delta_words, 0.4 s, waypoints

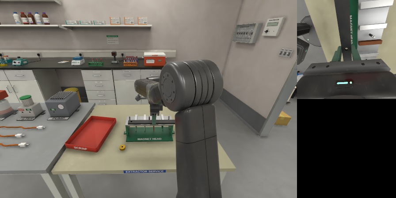R 31 449 602, 0 100 0, -2 0 100, 30. Camera 625, 0 46 89, 100 0 0

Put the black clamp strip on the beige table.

R right 9 down 78 near 38 tipaway 0 close 30
